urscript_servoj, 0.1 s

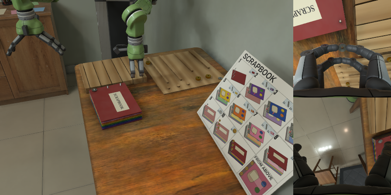R joints 6 -2 74 35 51 -136 -49, 549 -249 197, 0 0 -100, -7 100 0, 126, tips 18 -100 127, 18 103 129, -18 101 129, -18 -103 128. L joints -7 -12 69 38 39 -117 55, 510 145 89, 0 1 -100, -99 -16 0, 15, tips 18 16 131, 18 -16 131, -18 -6 130, -18 6 130. Torso joints 741. Base. Camera 1448 226 654, -81 -3 -59, -4 100 0
servoj([0.1084, -0.0287, 1.2958, 0.6074, 0.8942, -2.3818, -0.8575]) # right
rq_move(0) # right
set_thumb([0.018, -0.100, 0.127]) # right
set_index([0.018, 0.103, 0.129]) # right
set_middle([-0.018, 0.101, 0.129]) # right
set_ring([-0.018, -0.103, 0.128]) # right
servoj([-0.1239, -0.2162, 1.2080, 0.6647, 0.6776, -2.0380, 0.9679]) # left
rq_move(224) # left
set_thumb([0.018, 0.016, 0.131]) # left
set_index([0.018, -0.016, 0.131]) # left
set_middle([-0.018, -0.006, 0.130]) # left
set_ring([-0.018, 0.006, 0.130]) # left
set_torso([0.741])
set_base([0.000, 0.000, 0.0000])

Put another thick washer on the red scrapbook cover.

servoj([0.1091, -0.0289, 1.2963, 0.6070, 0.8956, -2.3822, -0.8576]) # right
set_thumb([0.018, -0.101, 0.127]) # right
set_middle([-0.018, 0.102, 0.129]) # right
set_ring([-0.018, -0.102, 0.128]) # right
servoj([-0.2221, -0.0809, 1.1511, 0.5708, 0.6679, -2.0080, 1.0498]) # left
rq_move(253) # left
set_thumb([0.018, 0.010, 0.128]) # left
set_index([0.018, -0.006, 0.126]) # left
set_middle([-0.018, 0.003, 0.126]) # left
set_ring([-0.018, -0.002, 0.126]) # left
